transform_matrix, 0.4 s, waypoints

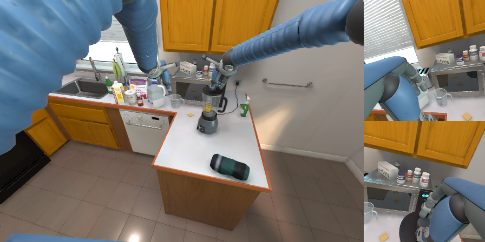R 998 -150 383, 30 23 -93, 88 -43 18, 30, tips 27 47 198, 37 102 200, 7 103 200, -21 97 193. L 943 143 408, 39 -20 -90, -90 -29 -32, 72, tips 27 -26 198, 37 -124 200, 7 -124 200, -22 -124 194. Camera 110 4 773, 78 5 -62, 6 -100 0
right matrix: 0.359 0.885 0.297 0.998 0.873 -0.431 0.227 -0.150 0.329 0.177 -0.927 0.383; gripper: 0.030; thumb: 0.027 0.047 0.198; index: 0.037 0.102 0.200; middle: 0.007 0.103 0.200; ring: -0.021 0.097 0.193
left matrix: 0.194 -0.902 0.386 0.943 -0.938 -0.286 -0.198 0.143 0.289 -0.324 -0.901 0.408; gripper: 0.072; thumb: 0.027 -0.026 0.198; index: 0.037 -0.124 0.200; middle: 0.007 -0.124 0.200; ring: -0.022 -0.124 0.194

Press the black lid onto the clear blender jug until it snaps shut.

right matrix: 0.363 0.887 0.286 0.995 0.874 -0.430 0.226 -0.148 0.323 0.168 -0.931 0.357; gripper: 0.015; thumb: 0.029 0.074 0.190; index: 0.036 0.086 0.195; middle: 0.007 0.094 0.197; ring: -0.022 0.098 0.193
left matrix: 0.194 -0.902 0.386 0.942 -0.938 -0.286 -0.198 0.142 0.289 -0.324 -0.901 0.408; middle: 0.007 -0.123 0.200
